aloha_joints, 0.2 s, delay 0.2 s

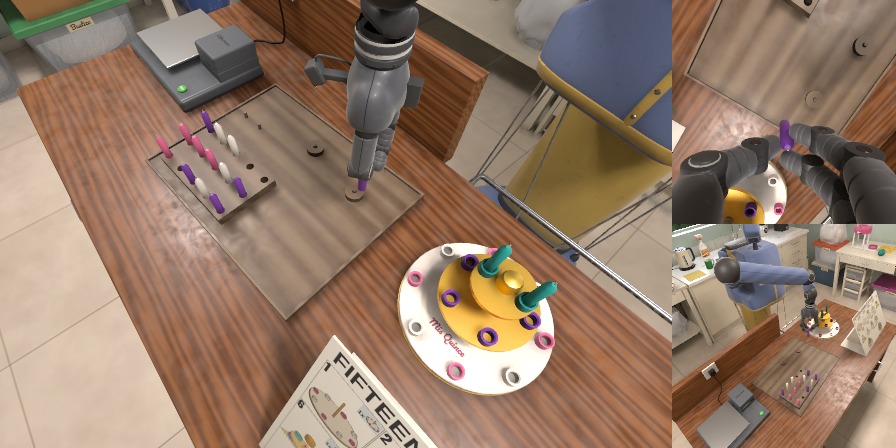R joints 123 26 -117 114 -69 23 -46, 684 -83 203, -1 -2 -100, -76 -65 2, 2, tips 0 -14 177, 15 15 179, -15 7 176. Torso joints 575. Camera 898 179 594, -26 -43 -86, -85 52 0
[2.154, 0.455, -2.048, 1.984, -1.202, 0.397, -0.807, 0.01, 0.000, -0.014, 0.177, 0.015, 0.015, 0.179, -0.015, 0.007, 0.176, 0.575]

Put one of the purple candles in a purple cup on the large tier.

[2.166, 0.340, -1.974, 2.039, -1.175, 0.423, -0.772, 0.00, 0.000, -0.008, 0.175, 0.015, 0.006, 0.176, -0.015, 0.007, 0.176, 0.574]
